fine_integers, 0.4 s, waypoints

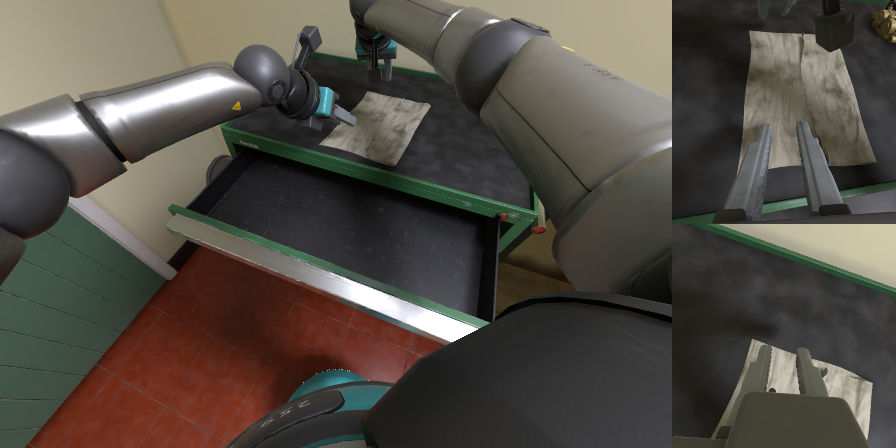R 652 -387 1020, 44 -45 -78, -57 -81 14, 24. L 513 -225 1021, 37 -67 -64, -75 -62 22, 24. Camera 77 -28 1325, 54 -22 -81, -38 -92 0
65209,-38736,101984,25808,-7541,8315,2434,51278,-22470,102056,22654,-9291,8893,2434

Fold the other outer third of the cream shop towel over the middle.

67320,-36941,100525,25906,-8133,10038,2434,53270,-20657,100725,23609,-10480,10444,2434
